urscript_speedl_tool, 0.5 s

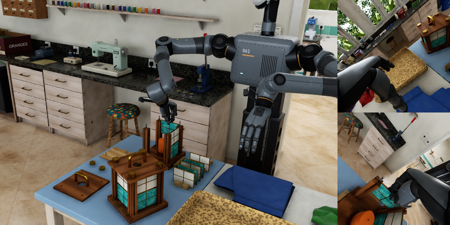R 23 644 1493, 19 98 -2, 44 -7 90, 0, tips 16 40 122, 24 54 125, 6 53 124, -14 43 57. L 324 542 1092, 0 100 0, 53 0 85, 96, tips 17 13 122, 29 -106 123, 6 -107 125, -18 -107 121. Base. Camera 824, 1 37 93, 100 -3 0

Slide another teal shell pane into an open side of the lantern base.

speedl(in_tool([0.025, -0.007, 0.139, 0.00, 0.00, 0.00]), a=5) # right
rq_move(255) # right
set_thumb([0.000, 0.000, 0.000]) # right
set_index([0.000, 0.000, 0.000]) # right
set_middle([0.000, 0.000, 0.000]) # right
set_ring([0.000, 0.000, 0.000]) # right
speedl(in_tool([0.000, 0.000, 0.000, 0.00, 0.00, 0.00]), a=5) # left
rq_move(0) # left
set_thumb([0.000, 0.000, 0.000]) # left
set_index([0.000, 0.000, 0.000]) # left
set_middle([0.000, 0.000, 0.000]) # left
set_ring([0.000, 0.000, 0.000]) # left
set_base([0.000, 0.000, 0.000])
